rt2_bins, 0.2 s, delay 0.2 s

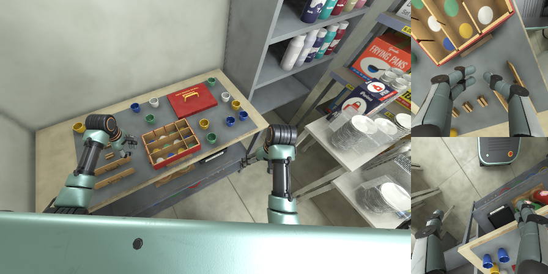R 401 -215 1009, 0 0 -100, 0 100 0, 126, tips 0 -75 146, 12 74 147, -12 74 147. L 468 367 972, 9 -4 -100, -99 10 -9, 13, tips 0 15 145, 12 -15 147, -12 -14 147. Base. Camera 121 4 1677, 52 2 -85, 4 -100 0

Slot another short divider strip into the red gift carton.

0 128 128 128 128 128 128 0 128 128 128 128 128 128 128 128 128 112 160 125 130 134 172 230 128 128 128 128 128 128 128 128 128 128 128 128
